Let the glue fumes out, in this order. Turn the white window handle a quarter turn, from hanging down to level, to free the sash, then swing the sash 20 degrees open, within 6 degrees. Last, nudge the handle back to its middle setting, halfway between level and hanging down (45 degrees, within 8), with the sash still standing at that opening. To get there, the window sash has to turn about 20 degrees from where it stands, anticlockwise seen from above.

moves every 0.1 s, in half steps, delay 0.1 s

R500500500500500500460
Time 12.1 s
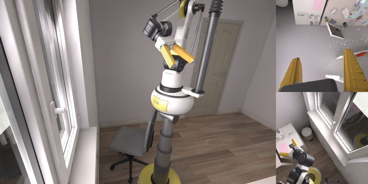C521 R551526403554557438579490560111e584451521

R485504494501498504460
R464510487503494508460
R437516477505490515500
R413522468507486521500
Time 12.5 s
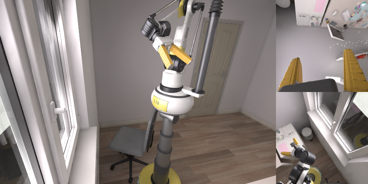C521 R547527402554559440578492562107e581450518

R401526463508484525460
R399526462509484527473
R399526464508484529500
R402528465508482529500
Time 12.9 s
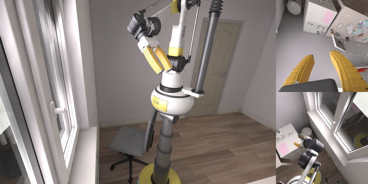C521 R527532394549571450570502571046e567448502

R400530466508482531500
R399530464510482530500
R401530463510482530500
R404528465509480533500
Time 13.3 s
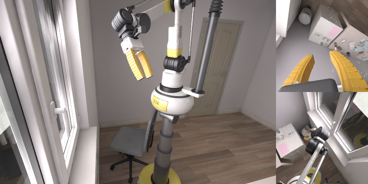C521 R506539387540583461558510581046e554450489

R409530467509480533500
R414528470509480533500
R418528470507482534500
R421528472507482534500
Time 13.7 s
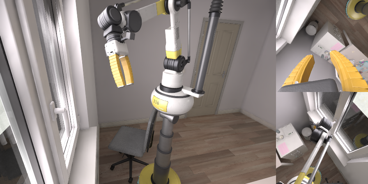C521 R487545380525592471542516589046e543454477

R424530475510480535500
R428530475510480535500
R433528476509480533500
R438526479509480533500
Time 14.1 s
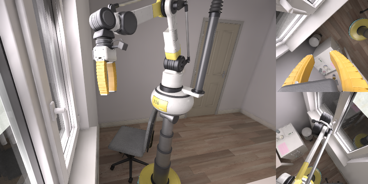C521 R471551374507598479525518595046e537459468

R441526480509480533500
R447526482509480533500
R452526482507480534500
R454526484507478534500
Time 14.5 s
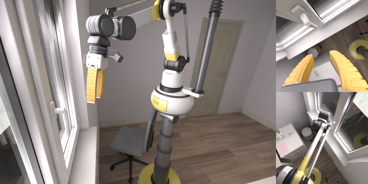C521 R459557370488598485506515599046e534463462

R460526488509480533500
R465526489509480533500
R469526489508480531500
R474526492508480531500
